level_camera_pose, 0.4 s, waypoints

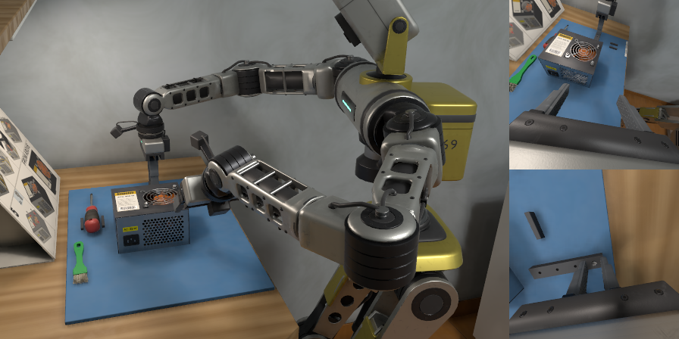R -252 579 1270, 1 100 0, -32 0 95, 24. L -90 465 916, -30 64 70, 92 0 39, 88. Base. Camera 612, 1 40 92, 100 -2 0
R437645568501600500468500595024 L477616479470564570592500539088 B500500500

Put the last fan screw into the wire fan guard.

R437645568501600500468500595000
